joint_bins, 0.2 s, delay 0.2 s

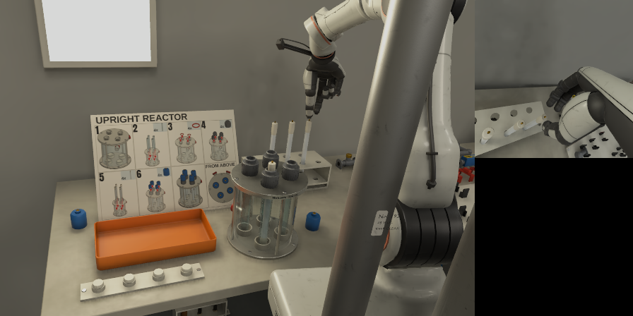R joints 0 15 94 -40 48 33, 715 -53 281, 0 0 -100, 86 -50 0, 32, tips 21 40 176, 34 93 177, 9 94 178, -14 57 94, -31 56 84. Torso joints 494. Base. Camera -405 374 642, 89 -16 -42, -15 -99 7

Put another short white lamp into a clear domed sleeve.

128 130 132 126 121 135 60 128 128 128 128 128 128 128 128 128 128 128 128 128 128 128 128 128 128 128
